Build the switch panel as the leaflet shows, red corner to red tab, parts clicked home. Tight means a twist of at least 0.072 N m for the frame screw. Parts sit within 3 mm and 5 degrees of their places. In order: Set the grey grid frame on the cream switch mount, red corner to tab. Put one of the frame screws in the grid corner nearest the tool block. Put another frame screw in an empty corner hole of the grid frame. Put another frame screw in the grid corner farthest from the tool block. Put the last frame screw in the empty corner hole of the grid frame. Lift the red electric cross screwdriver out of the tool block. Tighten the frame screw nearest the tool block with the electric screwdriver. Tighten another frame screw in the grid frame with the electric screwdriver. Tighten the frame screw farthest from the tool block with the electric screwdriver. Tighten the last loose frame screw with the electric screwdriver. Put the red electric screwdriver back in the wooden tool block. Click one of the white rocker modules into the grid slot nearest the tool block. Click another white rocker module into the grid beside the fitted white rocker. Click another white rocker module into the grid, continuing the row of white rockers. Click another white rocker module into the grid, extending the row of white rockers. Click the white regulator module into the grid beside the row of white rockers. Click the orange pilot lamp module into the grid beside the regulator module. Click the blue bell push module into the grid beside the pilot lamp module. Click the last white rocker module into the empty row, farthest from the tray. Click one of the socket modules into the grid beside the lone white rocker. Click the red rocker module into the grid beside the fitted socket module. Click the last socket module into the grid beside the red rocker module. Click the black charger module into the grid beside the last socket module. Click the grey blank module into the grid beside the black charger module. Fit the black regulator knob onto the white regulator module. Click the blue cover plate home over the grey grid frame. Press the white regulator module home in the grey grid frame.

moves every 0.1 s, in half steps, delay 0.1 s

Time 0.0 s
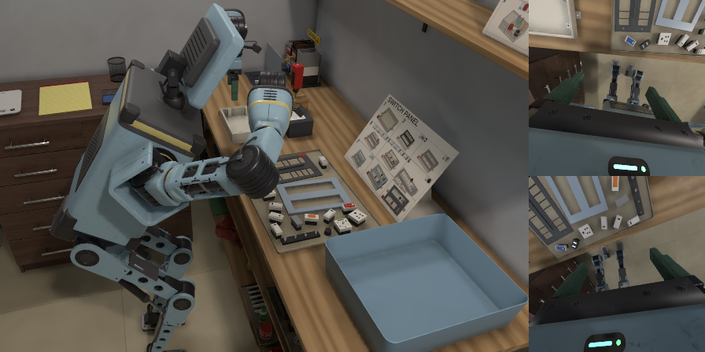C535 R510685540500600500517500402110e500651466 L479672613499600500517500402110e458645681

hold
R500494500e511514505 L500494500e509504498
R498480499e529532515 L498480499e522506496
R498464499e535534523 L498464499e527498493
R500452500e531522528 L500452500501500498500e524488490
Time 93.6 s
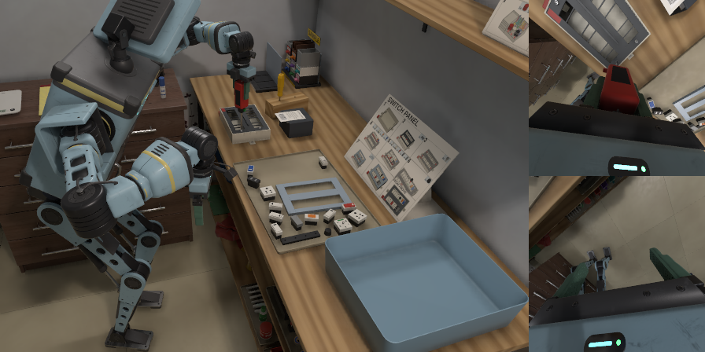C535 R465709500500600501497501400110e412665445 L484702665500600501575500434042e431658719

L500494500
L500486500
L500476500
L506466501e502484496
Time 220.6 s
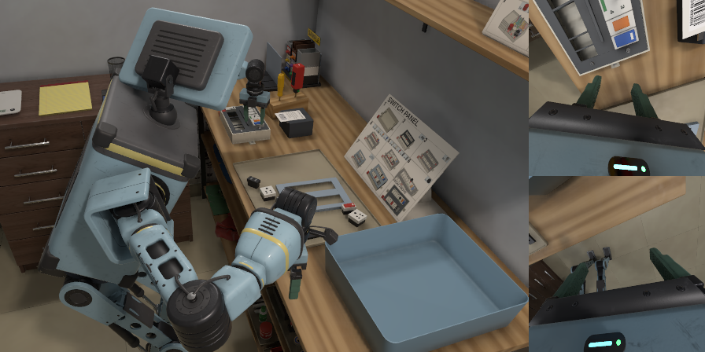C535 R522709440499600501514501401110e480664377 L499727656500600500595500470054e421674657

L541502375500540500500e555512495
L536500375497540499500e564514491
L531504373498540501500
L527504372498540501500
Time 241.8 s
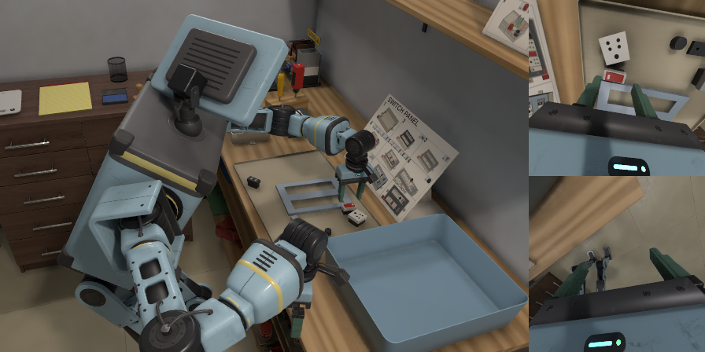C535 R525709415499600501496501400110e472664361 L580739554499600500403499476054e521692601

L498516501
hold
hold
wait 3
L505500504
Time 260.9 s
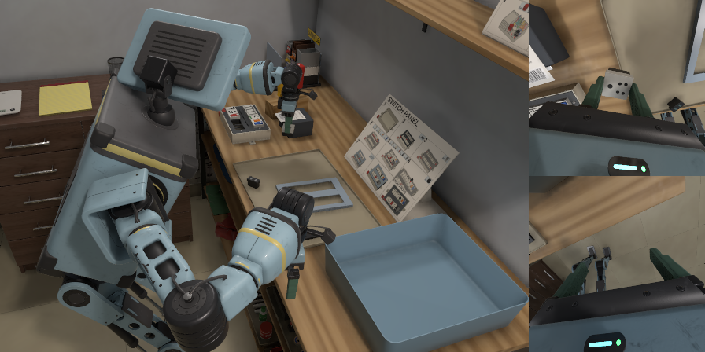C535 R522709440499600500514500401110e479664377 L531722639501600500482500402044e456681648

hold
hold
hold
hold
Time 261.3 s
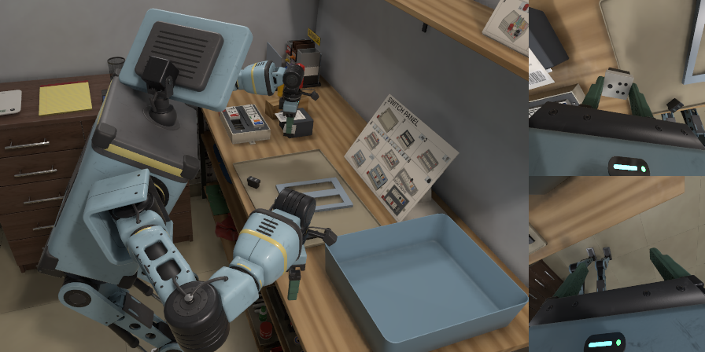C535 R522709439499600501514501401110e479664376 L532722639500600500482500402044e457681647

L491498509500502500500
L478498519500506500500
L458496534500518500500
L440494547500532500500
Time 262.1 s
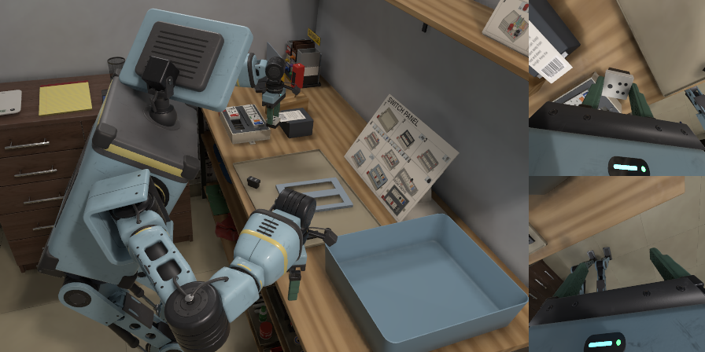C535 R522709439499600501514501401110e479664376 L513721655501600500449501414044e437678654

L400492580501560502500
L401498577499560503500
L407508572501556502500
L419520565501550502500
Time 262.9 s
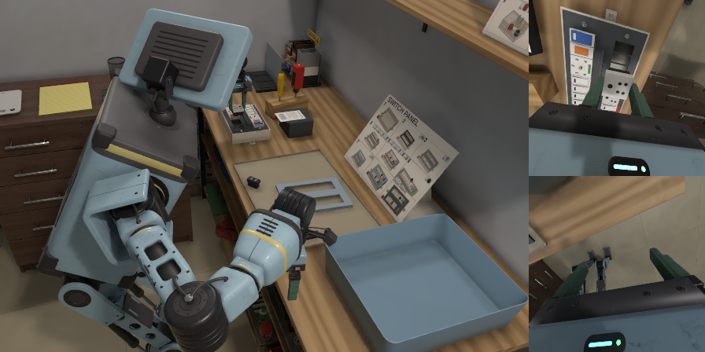C535 R522709439499600501514501401110e479664376 L479727683500600500405500470044e407668655

L500516500
hold
hold
hold
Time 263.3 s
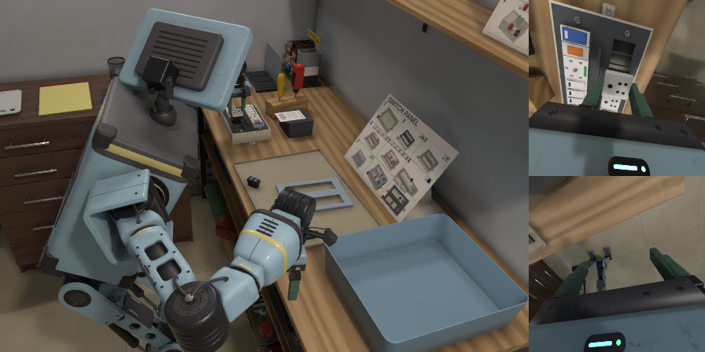C535 R522709439499600501514501401110e479664376 L479731683500600500405500470044e407668656

hold
hold
L502498499
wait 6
L500508500500502500500
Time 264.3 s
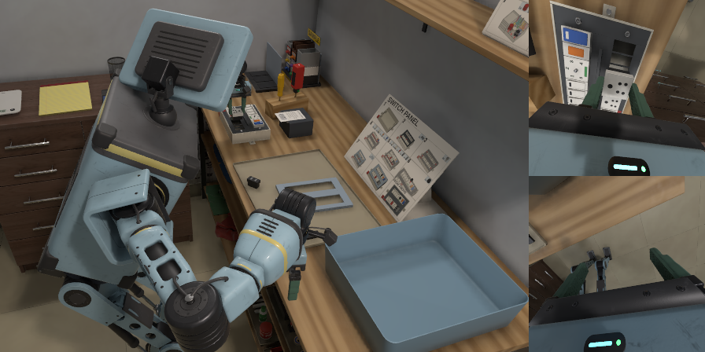C535 R522709439499600501514501401110e479664376 L479731683500600500405500470044e407668656

L498516501
L499520503
L499522503
L498524501
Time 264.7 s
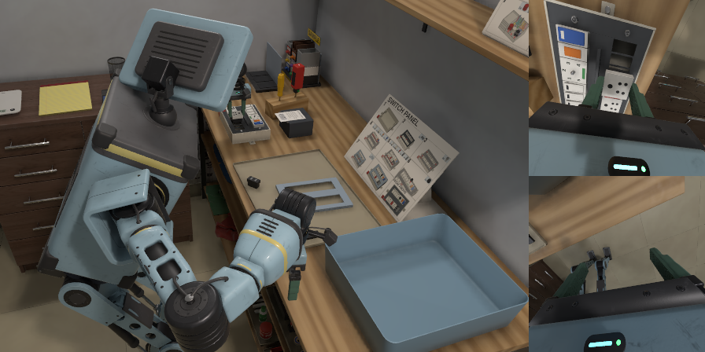C535 R522709439499600501514501401110e479664376 L479734683500600500404500471044e408669656

L500522500
L500520500
L500518500
L500514500
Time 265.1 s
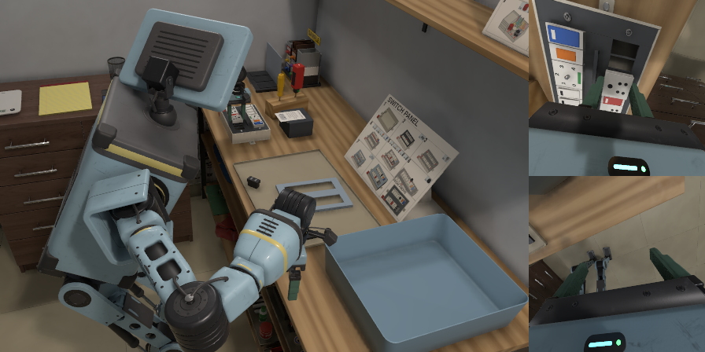C535 R522709439499600501514501401110e479664376 L479739684500600500404500471044e408669656

L500510500
L500506500
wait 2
L500518500
L500530500
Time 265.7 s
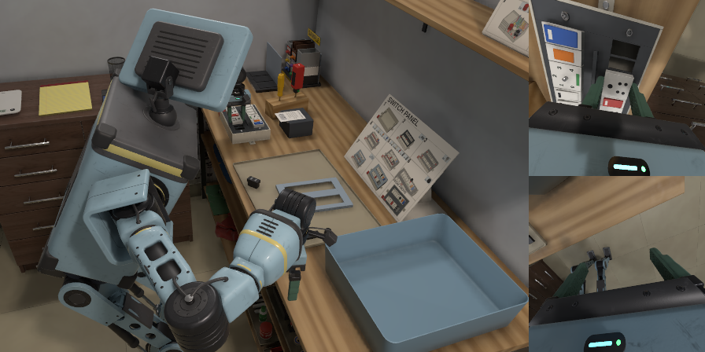C535 R522709439499600501514501401110e479664376 L479740684500600500404500471044e409669656

L500530500
L500528500
L499514498
L499500498
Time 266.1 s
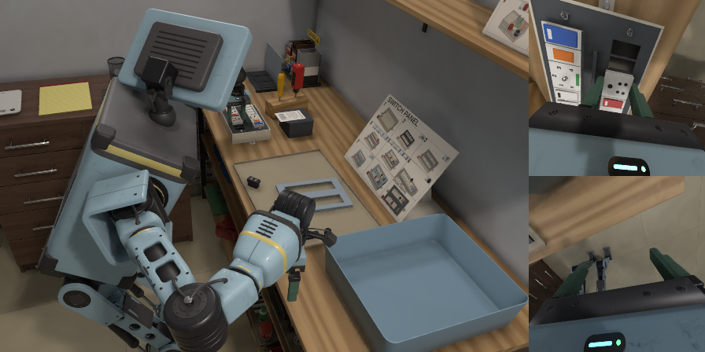C535 R522709439499600501514501401110e479664376 L479740684501600500405501470044e409670656

L499496498
hold
hold
L500498500
hold
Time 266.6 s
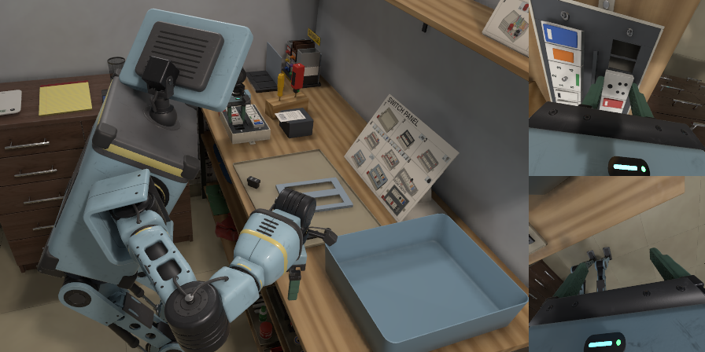C535 R522709439499600501514501401110e479664376 L479740684501600500405501470044e408669656

hold
L500498500500502500510
L500498500500502500507
L499500498
hold
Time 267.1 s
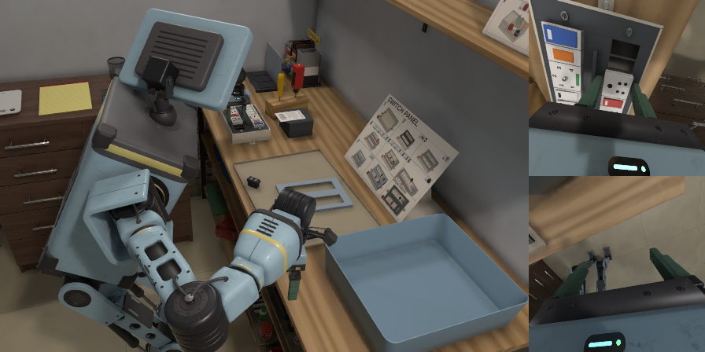C535 R522709439499600501514501401110e479664376 L478740684501600500404501471051e408669656

hold
hold
L500488500
L500474500
L503458492
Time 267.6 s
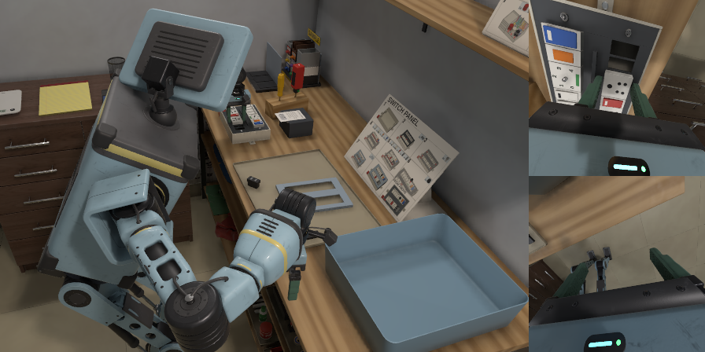C535 R522709439499600501514501401110e479664376 L478739683500600500404500471051e408669656

L505448478500504500503e492502501
L512452449500512500500
L520466417500520500500
L526482392499528503500
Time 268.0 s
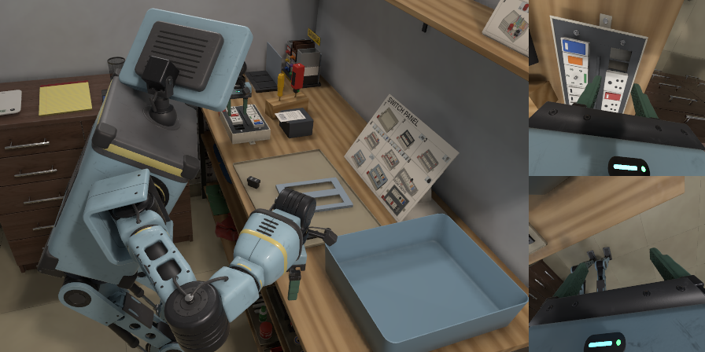C535 R522709439499600501514501401110e479664376 L480729678501600500403501475054e406669655

L529490379498530501500
L529496375498532501500
L529500373500532500500
L530502372500532500500
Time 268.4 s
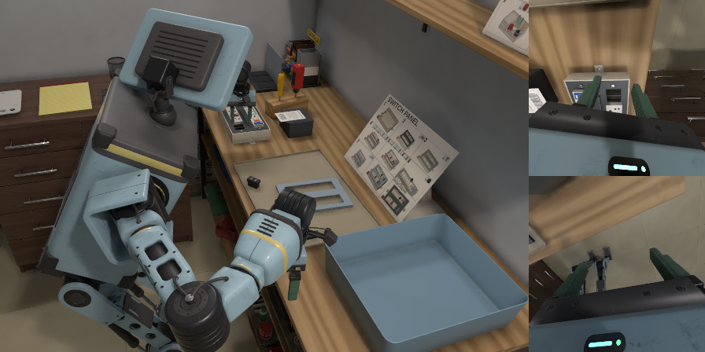C535 R522709439499600501514501401110e479664376 L485726652500600500400500497054e408669656

L529502375498532501500
L529502375497530499500
L529502373497530499500
L529504373498532501500e597534492
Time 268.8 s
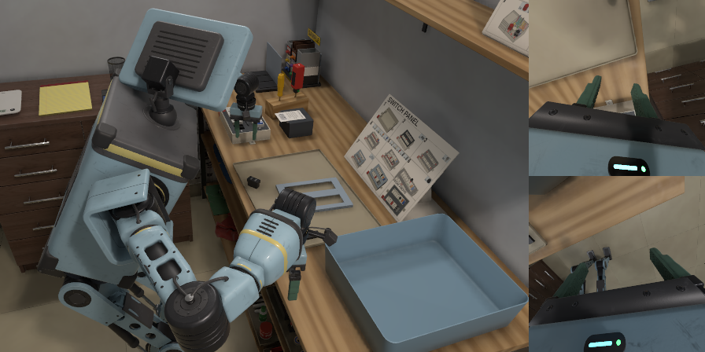C535 R522709439499600500514501401110e479664376 L491727624500600501402500521054e421675657

L529508375498532501500e606532483
L527516385500530500500
L522528398500526500500
L515542430498516501500
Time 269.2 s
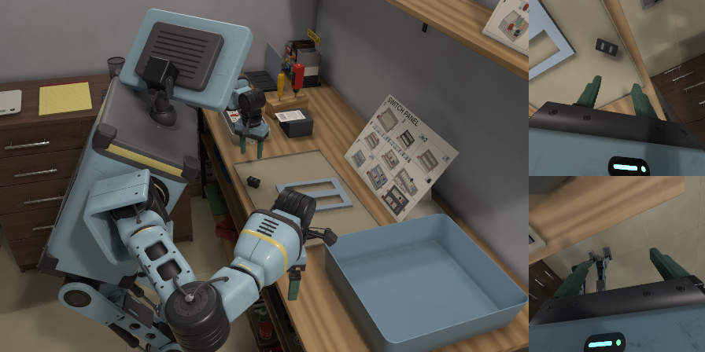C535 R522709439499600500514501401110e479664376 L497729597500600501410500544054e444682652

L509550461497508499500
L504544485
L500532496
L500516500500500500500
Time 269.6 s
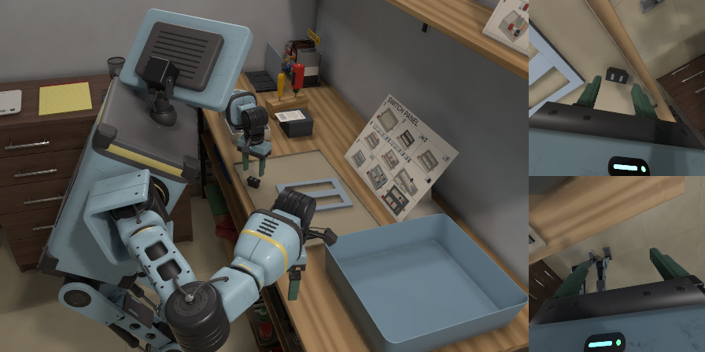C535 R522709439499600501514501401110e479664376 L499738587500600500414500551054e452689648

L500504500
hold
hold
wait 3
L499510503
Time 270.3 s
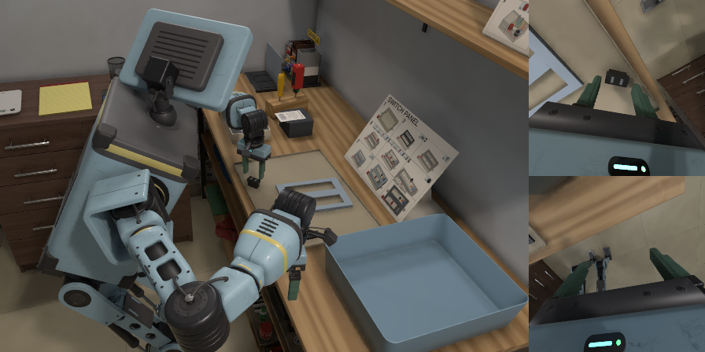C535 R522709439499600501514501401110e479664376 L499740587500600500414500551054e452690648

L500520504
L501528502
L501528502
L500522500
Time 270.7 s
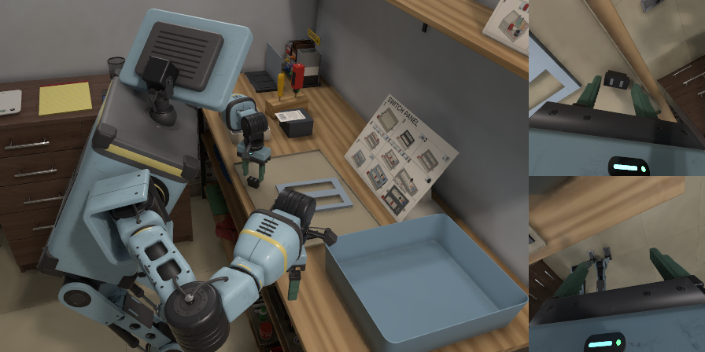C535 R522709439499600501514501401110e479664376 L499744587500600500414500551054e452691648

L500512500
L500506500
hold
hold
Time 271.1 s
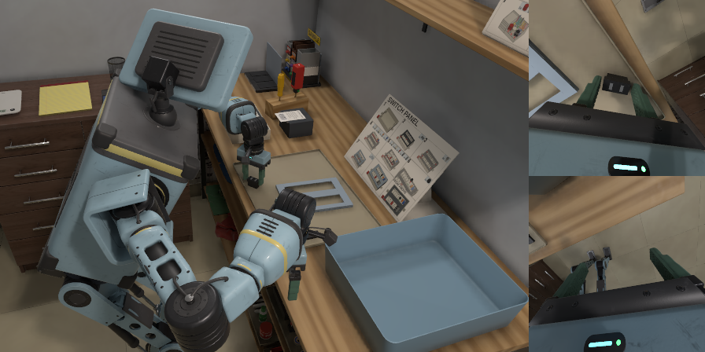C535 R522709439499600501514501401110e479664376 L499747587500600500414500551054e451692648

L500500500500500500460
L500500500500500500460
L500500500500500500460
L500500500500500500490
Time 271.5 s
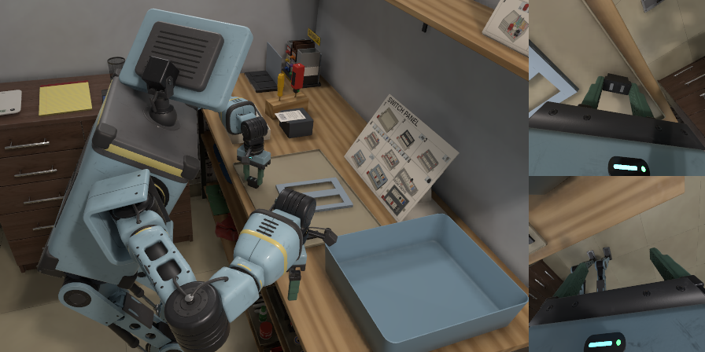C535 R522709439499600501514501401110e479664376 L499747587500600500414500551044e451692648

L500500500500500500490
L500500500500500500490
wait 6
L500486500
L500470500
L500446500
L500426504500498500500
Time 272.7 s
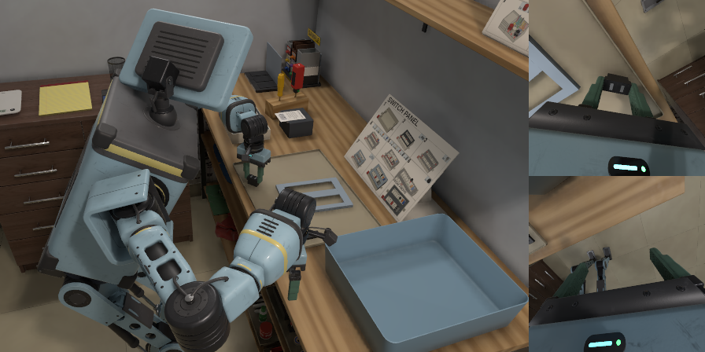C535 R522709439499600501514501401110e479664376 L499744587500600500414500551044e451691648

L495414524500490500500e487456515
L489414549499482503500
L481426581499476503500
L477442605501470502500
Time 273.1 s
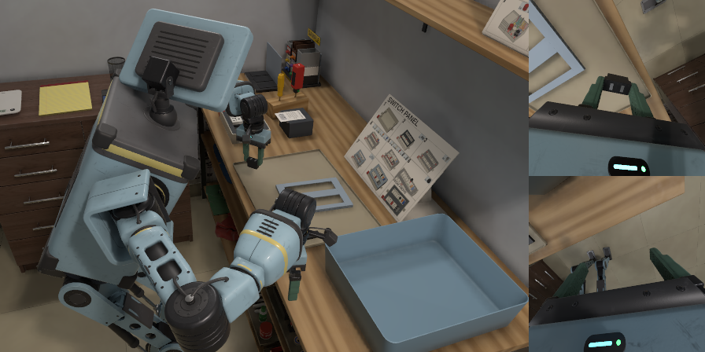C535 R522709439499600501514501401110e479664376 L498726593500600500411500545044e448683651

L474456619500468500500
L474466623502468499500
L472476624503468501500
L473482626501468502500
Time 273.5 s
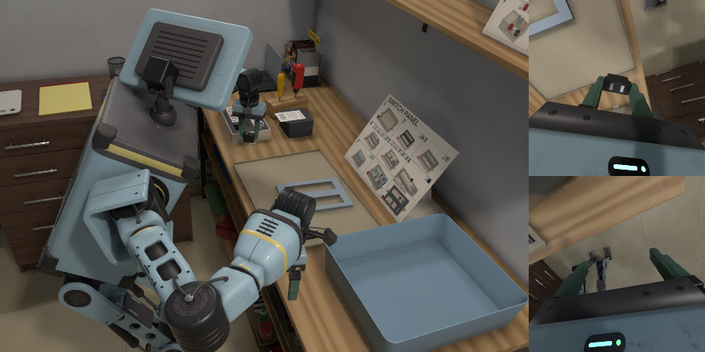C535 R522709439499600501514501401110e479664376 L493716618500600499403501523044e427675656

L472486629500468500500
L471492627502468499500
L471500627503468501500
L472510624503468501500
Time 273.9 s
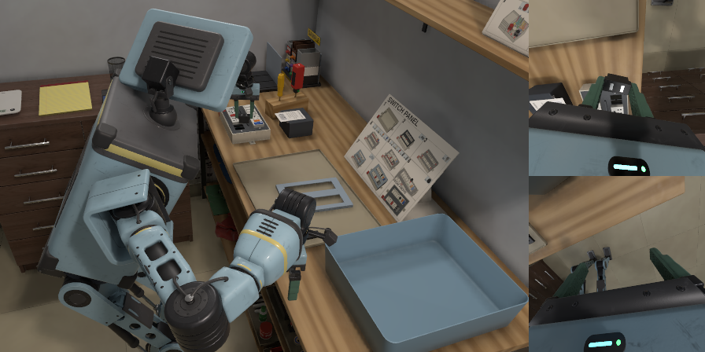C535 R522709439499600501514501401110e479664376 L487713646500600499400500498044e412670656

L475528614502470499500
L479546599502474499500
L486562567501482502500
L493568534501490502500e503510503
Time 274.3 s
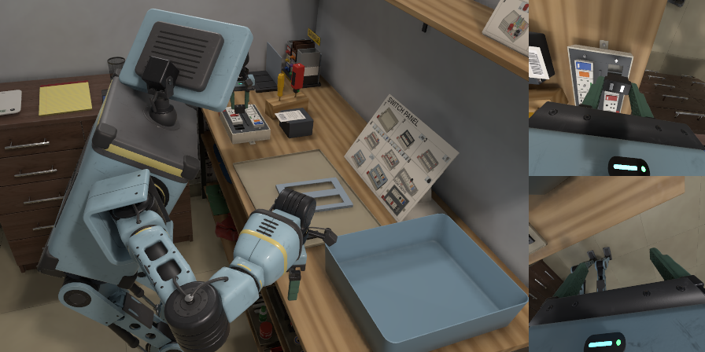C535 R522709439499600501514501401110e479664376 L482718671500600499403500475044e407668655

L499556512502496499500e501510502
L501536502
L501518497
hold
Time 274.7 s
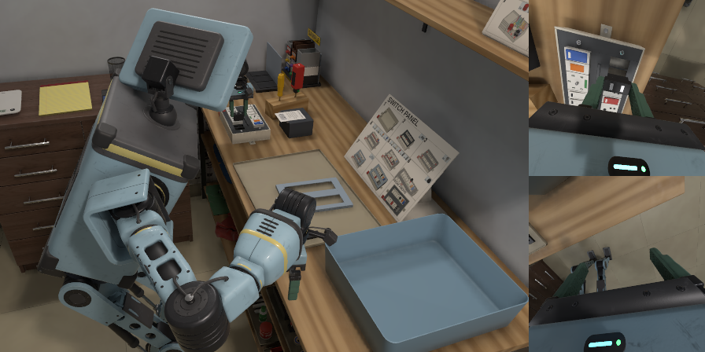C535 R522709439499600501514501401110e479664376 L481730676500600500404500471044e407669656

hold
L500500500
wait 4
L500508500
L500516500
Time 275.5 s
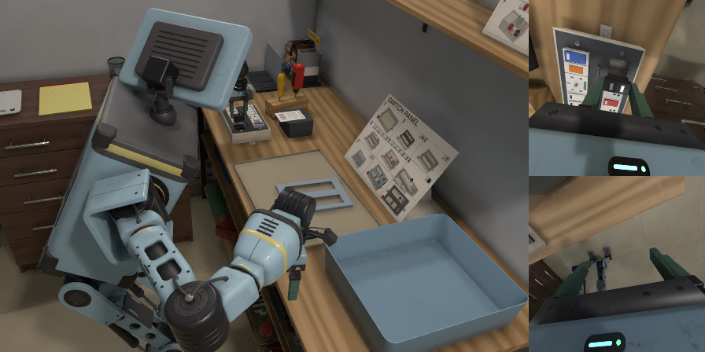C535 R522709439499600501514501401110e479664376 L481731676500600500404500471044e407669656

L500522500500498500500
L500524500
L500524500
L500522500
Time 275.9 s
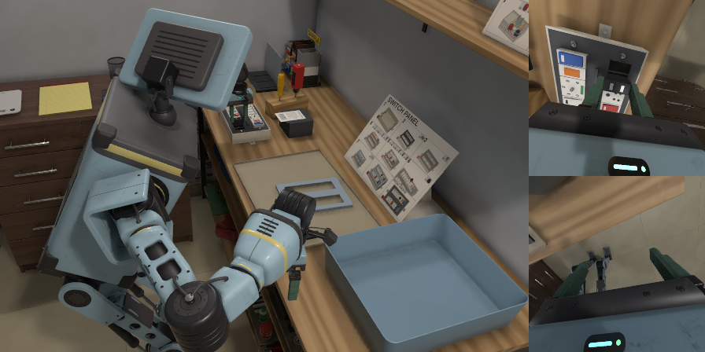C535 R522709439499600501514501401110e479664376 L481736676500600500405500470044e408670656

L500520500
L499518498
L500514500
L500510500
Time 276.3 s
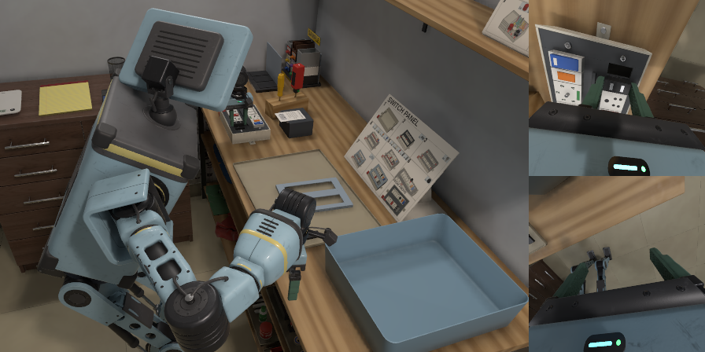C535 R522709439499600501514501401110e479664376 L481740675500600500405500470044e408670656

L500506500
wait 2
L500518500
L500526500
L500528500
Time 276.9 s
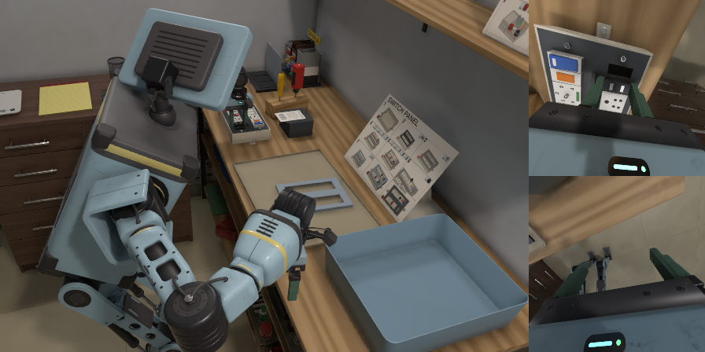C535 R522709439499600501514501401110e479664376 L481741675501600500405501470044e408670656

L500524500
L500512500
L500500500
L500496500
